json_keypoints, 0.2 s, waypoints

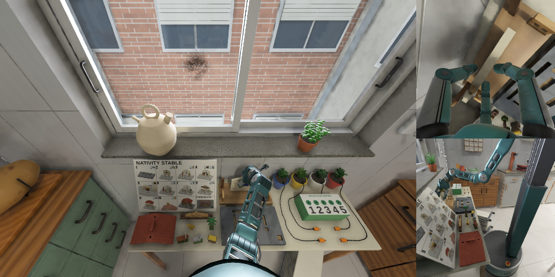R 621 41 111, 24 11 -96, -87 -41 -26, 36, tips 0 -26 152, 23 13 152, -23 13 152. Base. Head 25 43. Camera 105 35 884, 66 31 -68, 42 -91 0
{"arm": {"points": [592.7, 27.6, 227.3, 645.4, 52.8, 118.8, 596.7, 29.8, 104.2], "thumb": [0.0, -26.4, 152.4], "index": [22.5, 13.0, 152.1], "middle": [-22.7, 13.1, 152.4]}, "base": [0.0, 0.0, 0.000], "head": [0.439, 0.751]}

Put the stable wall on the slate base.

{"arm": {"points": [592.5, 27.6, 215.3, 645.5, 52.9, 106.9, 596.6, 29.7, 92.1], "thumb": [0.0, -26.7, 152.3], "index": [22.8, 13.1, 152.2], "middle": [-22.9, 13.6, 152.5]}}
